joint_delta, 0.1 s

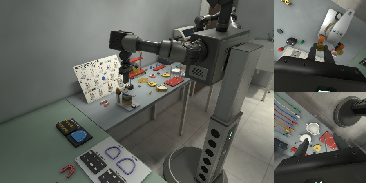R joints 123 53 -123 123 -74 12 98, 435 -368 251, 0 0 -100, -85 53 0, 81. L joints 103 46 -116 103 -72 5 163, 511 359 166, 0 0 -100, -30 95 0, 24. Torso joints 834. Base. Camera -458 1040 755, 67 -55 -50, -63 -78 0

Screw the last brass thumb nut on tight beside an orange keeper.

R500500500499500500500500 L490498500490507500493476 B500500500
